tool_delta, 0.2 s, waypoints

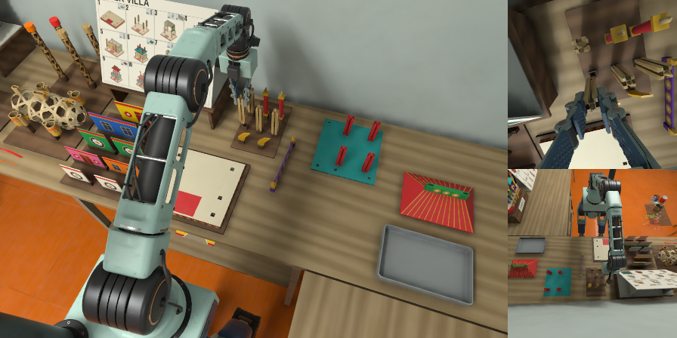R -61 801 764, 0 100 0, 95 0 -32, 19. Base. Camera 1745, -2 85 53, 100 3 0

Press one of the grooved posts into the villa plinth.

R463479469500500500481 B500500500
